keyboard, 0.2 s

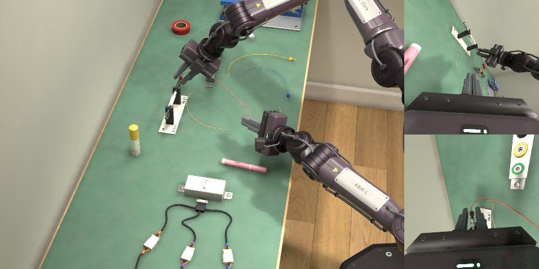R -59 1243 1564, -59 80 12, 78 60 -16, 17. L 124 1224 1349, -61 26 75, 18 -88 45, 0. Camera 1305, 0 69 73, 100 0 0

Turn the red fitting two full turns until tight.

R> i2 j8 L> z3
